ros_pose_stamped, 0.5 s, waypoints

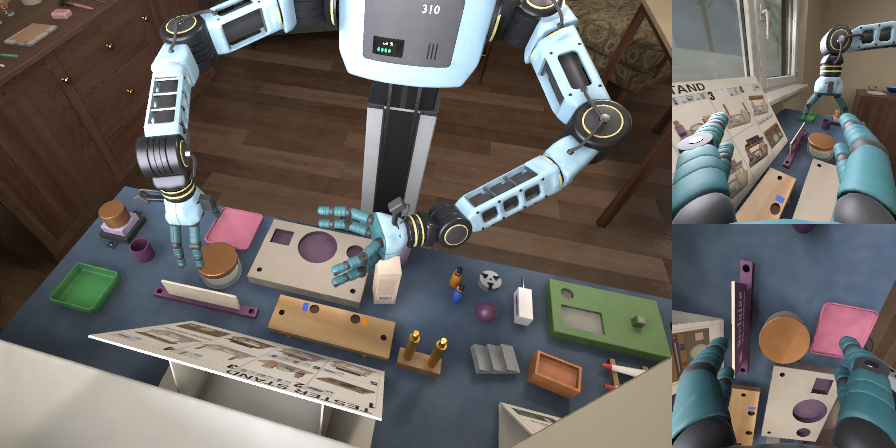R 548 -351 141, 0 0 -100, -99 -17 0, 112, tips 19 -66 131, 19 66 131, -19 66 131, -19 -66 131. L 565 -61 226, 42 -91 0, -91 -42 0, 112, tips 19 66 131, 19 -66 131, -19 -66 131, -19 66 131. Base. Camera 967 46 792, -61 -15 -77, -23 97 0
right_pose: {position: {x: 0.5479, y: -0.3510, z: 0.1410}, orientation: {x: 0.765, y: -0.645, z: -0.001, w: 0.002}}
right_gripper: {position: 0.1117}
right_thumb: {thumb_x: 0.0186, thumb_y: -0.0660, thumb_z: 0.1311}
right_index: {index_x: 0.0186, index_y: 0.0659, index_z: 0.1311}
right_middle: {middle_x: -0.0186, middle_y: 0.0659, middle_z: 0.1311}
right_ring: {ring_x: -0.0186, ring_y: -0.0660, ring_z: 0.1311}
left_pose: {position: {x: 0.5652, y: -0.0612, z: 0.2264}, orientation: {x: 0.596, y: -0.380, z: 0.597, w: 0.379}}
left_gripper: {position: 0.1117}
left_thumb: {thumb_x: 0.0186, thumb_y: 0.0661, thumb_z: 0.1311}
left_index: {index_x: 0.0186, index_y: -0.0661, index_z: 0.1310}
left_middle: {middle_x: -0.0186, middle_y: -0.0661, middle_z: 0.1310}
left_ring: {ring_x: -0.0186, ring_y: 0.0661, ring_z: 0.1310}
base: {forward: 0.0000, left: 0.0000, turn_left: 0.000}

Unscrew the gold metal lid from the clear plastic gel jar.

right_pose: {position: {x: 0.5480, y: -0.3369, z: 0.1032}, orientation: {x: 0.764, y: -0.645, z: 0.001, w: -0.001}}
right_thumb: {thumb_x: 0.0186, thumb_y: -0.0658, thumb_z: 0.1312}
right_index: {index_x: 0.0186, index_y: 0.0657, index_z: 0.1312}
right_middle: {middle_x: -0.0186, middle_y: 0.0657, middle_z: 0.1312}
right_ring: {ring_x: -0.0186, ring_y: -0.0657, ring_z: 0.1312}
left_pose: {position: {x: 0.5655, y: -0.0611, z: 0.2256}, orientation: {x: 0.597, y: -0.380, z: 0.597, w: 0.380}}
left_thumb: {thumb_x: 0.0186, thumb_y: 0.0661, thumb_z: 0.1310}
left_ring: {ring_x: -0.0186, ring_y: 0.0662, ring_z: 0.1310}
base: {forward: -0.0001, left: 0.0000, turn_left: 0.000}
